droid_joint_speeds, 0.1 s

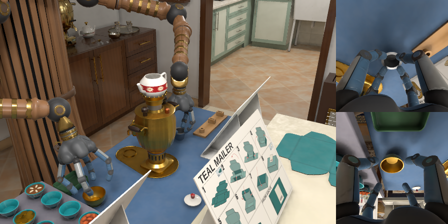R joints 74 71 -121 122 36 -65 20, 576 -316 786, 37 0 -93, 66 70 27, 104, tips 0 -62 179, 62 0 179, 0 62 179, -62 0 179. L joints 48 77 -117 102 70 -67 -29, 611 222 762, 0 0 -100, 1 100 0, 44, tips 0 29 179, 33 -1 179, -1 -35 180, -34 1 180. Torso joints 358. Base. Camera 1306 -900 1504, -50 74 -45, 83 55 -2

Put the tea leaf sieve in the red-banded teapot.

[0.00, 0.00, 0.00, 0.00, 0.00, 0.00, 0.00, 0.47, 0.000, 0.000, 0.000, 0.000, 0.000, 0.000, 0.000, 0.000, 0.000, 0.000, 0.000, 0.000, 0.00, 0.01, 0.01, 0.01, 0.01, -0.01, 0.00, 0.85, 0.000, 0.000, 0.000, 0.000, 0.000, 0.000, 0.000, 0.000, 0.000, 0.000, 0.000, 0.000, 0.001, 0.000, 0.000, 0.00]
